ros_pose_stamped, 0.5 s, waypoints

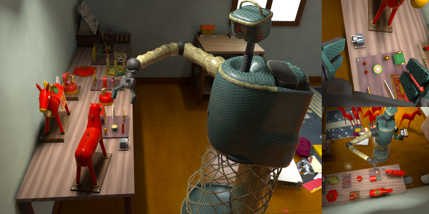R 699 -143 236, 22 59 -78, 96 -29 6, 112. Base. Camera 408 1312 1153, 3 -84 -54, -100 -7 4
pose: {position: {x: 0.6988, y: -0.1427, z: 0.2362}, orientation: {x: -0.751, y: -0.571, z: -0.281, w: 0.177}}
gripper: {position: 0.1119}
base: {forward: 0.0000, left: 0.0000, turn_left: 0.000}

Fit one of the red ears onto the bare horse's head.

pose: {position: {x: 0.6895, y: -0.1266, z: 0.1631}, orientation: {x: -0.693, y: -0.633, z: -0.257, w: 0.229}}
gripper: {position: 0.1120}
